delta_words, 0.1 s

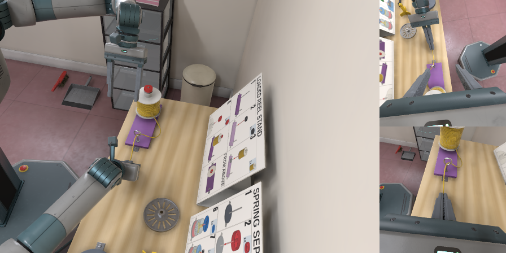R -129 845 588, 11 74 66, 99 -1 -15, 2. L -160 675 751, -6 91 -42, -99 0 15, 80. Base. Camera 1668, 7 73 68, 99 -10 0

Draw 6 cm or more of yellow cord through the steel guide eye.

R right 0 tipaway 0 open 23 L right 0 B500500500
